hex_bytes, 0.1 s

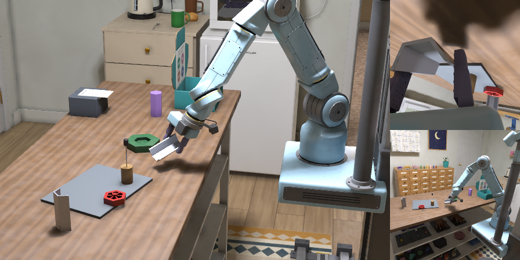R -42 776 1765, -42 91 5, 63 33 -70, 53. Base. Camera 1700, 0 38 93, 100 -1 0

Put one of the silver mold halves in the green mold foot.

81B7C380182984C7B8661800800800
